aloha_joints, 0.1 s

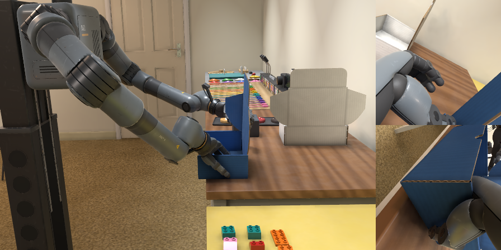R joints 46 56 -92 96 -21 -11 36, 542 -85 801, 62 -4 -78, 5 100 -2, 5, tips 16 35 123, 24 56 122, 6 56 123, -13 55 120. L joints 11 51 -40 97 41 0 84, 611 175 904, 28 -89 -35, -96 -30 0, 51, tips 17 -10 123, 26 -78 125, 6 -78 125, -15 -78 121. Torso joints 707. Base. Camera 511 -1220 1247, -7 97 -25, 100 6 -4
[0.193, 0.894, -0.700, 1.688, 0.710, 0.001, 1.467, 0.53, 0.017, -0.010, 0.123, 0.026, -0.078, 0.125, 0.006, -0.078, 0.125, -0.015, -0.078, 0.121, 0.809, 0.979, -1.599, 1.673, -0.366, -0.188, 0.626, 0.05, 0.016, 0.035, 0.123, 0.024, 0.056, 0.122, 0.006, 0.056, 0.123, -0.013, 0.055, 0.120, 0.707, 0.000, 0.000, 0.000]

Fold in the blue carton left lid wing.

[0.361, 1.002, -0.915, 1.654, 0.787, 0.114, 1.523, 0.62, 0.018, -0.005, 0.123, 0.026, -0.081, 0.125, 0.006, -0.081, 0.125, -0.015, -0.081, 0.121, 0.786, 0.951, -1.583, 1.624, -0.376, -0.169, 0.620, 0.00, 0.018, 0.051, 0.118, 0.024, 0.052, 0.121, 0.006, 0.053, 0.122, -0.013, 0.054, 0.120, 0.707, 0.000, 0.000, 0.000]
